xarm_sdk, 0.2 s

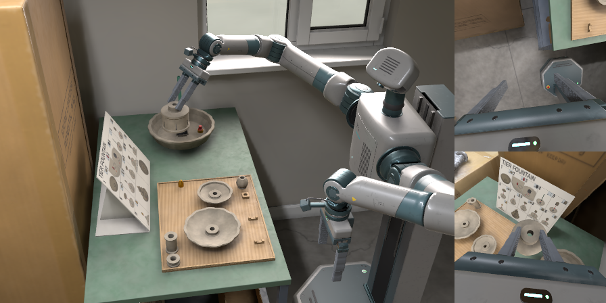R 740 -369 318, 57 29 -77, 45 -89 0, 50. L 346 391 233, 0 0 -100, 0 -100 0, 128. Base. Camera 757 1366 1321, -10 -81 -58, -99 12 0
right.set_servo_cartesian([739.7, -368.8, 317.8, 179.9, -39.6, 26.9])
right.set_gripper_position(330)
left.set_servo_cartesian([346.3, 390.8, 233.4, 180.0, 0.1, 0.1])
left.set_gripper_position(850)
base.move(0.0, 0.0, 0.0)

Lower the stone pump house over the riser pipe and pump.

right.set_servo_cartesian([732.5, -436.4, 359.6, 180.4, -39.9, 14.6])
right.set_gripper_position(262)
left.set_servo_cartesian([345.9, 391.0, 233.5, 180.0, 0.0, 0.1])
base.move(0.0, -0.2, 0.0)
